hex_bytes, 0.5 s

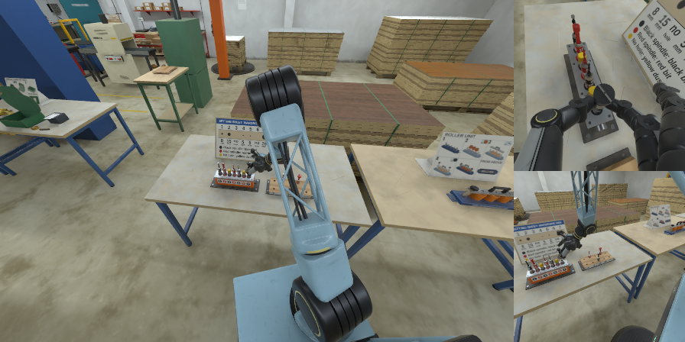R -45 743 761, -60 71 36, 47 -5 88, 12, tips 0 -18 175, 30 94 177, 0 17 177, -30 95 176. Camera 908, 0 71 71, 100 0 0

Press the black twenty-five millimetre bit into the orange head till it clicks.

7D87F6843800800800FFF800800800800800800800800800800800800
